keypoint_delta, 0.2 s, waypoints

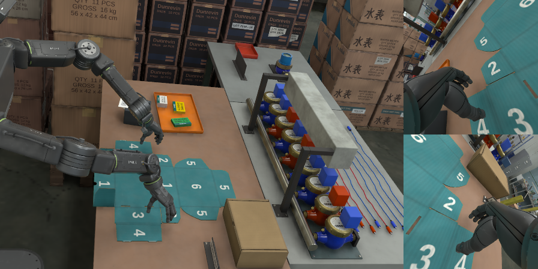R 54 1159 1205, -16 97 -17, 98 14 -13, 60, tips 13 3 105, 18 76 106, 3 76 105, -11 76 102, -23 77 91. L -15 1155 1619, -20 98 10, -88 -13 -45, 61, tips 13 -3 104, 18 -76 105, 3 -76 105, -11 -76 103, -23 -76 91. Base. Camera 2053, 10 55 83, 98 -18 0

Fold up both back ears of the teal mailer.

R500500500495499501504501499t500500500i500500500m500501500r500501500l500501500 L499500499497499498505500502i500500500r500500500l500499500 B500500500
